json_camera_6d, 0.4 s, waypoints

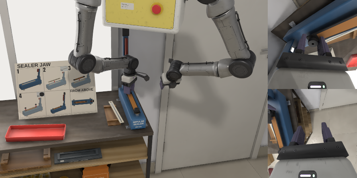R 182 -22 1700, -17 43 89, 97 -10 23, 53. L -28 6 1778, -3 87 49, -45 43 -78, 36. Base. Camera 979, 3 -87 -49
{"right": {"position": [0.182, -0.022, 1.700], "rotation": [-0.183, -0.900, 0.397, 0.969, -0.097, 0.227], "gripper": 0.053}, "left": {"position": [-0.028, 0.006, 1.778], "rotation": [0.893, 0.247, -0.376, -0.449, 0.428, -0.784], "gripper": 0.036}, "base": [0.000, 0.000, 0.000]}

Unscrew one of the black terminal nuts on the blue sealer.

{"right": {"position": [0.182, -0.022, 1.700], "rotation": [-0.180, -0.898, 0.403, 0.967, -0.087, 0.238], "gripper": 0.053}, "left": {"position": [-0.027, 0.006, 1.778], "rotation": [0.155, 0.491, -0.858, -0.988, 0.053, -0.148], "gripper": 0.036}, "base": [0.000, 0.000, 0.000]}
